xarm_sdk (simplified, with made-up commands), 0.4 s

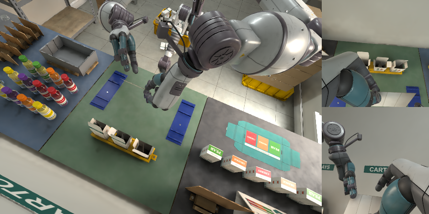R 757 -42 297, 60 63 -49, 64 -1 77, 38, tips 22 18 153, 21 99 155, 9 54 93. L 811 54 295, -32 -59 -74, -80 -26 54, 0, tips 21 -51 153, 25 -67 154, 9 -56 79. Base. Camera 1068 157 711, -46 -9 -88, -41 91 12
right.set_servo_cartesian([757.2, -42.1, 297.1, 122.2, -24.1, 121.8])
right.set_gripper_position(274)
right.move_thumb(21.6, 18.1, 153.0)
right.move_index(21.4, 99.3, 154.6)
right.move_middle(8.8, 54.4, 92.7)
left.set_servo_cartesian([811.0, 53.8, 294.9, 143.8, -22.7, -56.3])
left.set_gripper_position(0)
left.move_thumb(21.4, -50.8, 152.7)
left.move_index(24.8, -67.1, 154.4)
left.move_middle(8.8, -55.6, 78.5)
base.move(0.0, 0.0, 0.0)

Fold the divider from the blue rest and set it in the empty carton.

right.set_servo_cartesian([767.7, -94.0, 300.1, 135.4, -30.7, 113.1])
right.set_gripper_position(119)
right.move_thumb(21.4, 32.9, 153.0)
right.move_index(22.6, 81.5, 154.6)
right.move_middle(8.8, 54.5, 92.9)
left.set_servo_cartesian([813.9, 41.2, 286.4, 151.5, -26.7, -60.1])
left.set_gripper_position(1)
left.move_thumb(23.3, -58.7, 150.7)
left.move_index(25.8, -61.0, 152.3)
left.move_middle(8.8, -55.6, 78.4)
